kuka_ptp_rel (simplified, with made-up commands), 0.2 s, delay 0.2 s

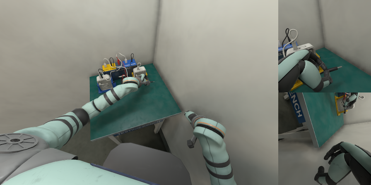R joints 2 15 -24 139 29 -117 20, 357 -197 869, 18 -49 -85, 83 54 -14, 12, tips 15 22 90, 15 57 92, 5 37 62. L joints 34 26 -35 98 26 -63 101, 570 73 869, 29 -56 -77, -94 -33 -10, 0, tips 16 -31 90, 16 -46 92, 6 -38 53. Torso joints 264. Base. Head 14 49. Camera 121 19 1381, 56 16 -81, 24 -97 -2

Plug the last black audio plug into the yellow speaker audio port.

R: GRIP(12.2)
L: PTP_REL {A1 2.81, A2 0.33, A3 0.01, A4 1.26, A5 3.64, A6 -7.41, A7 -1.03}
